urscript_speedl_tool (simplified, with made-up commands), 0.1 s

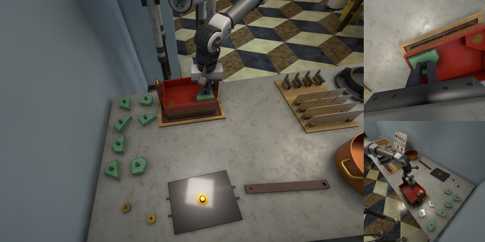R 52 494 473, 0 100 0, -100 0 2, 14. Base. Camera 623, -8 83 56, 100 9 0

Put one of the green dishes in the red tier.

speedl(in_tool([-0.007, -0.005, 0.069, 0.00, 0.00, 0.00]), a=5)
rq_move(255)
set_base([0.000, 0.000, 0.00])
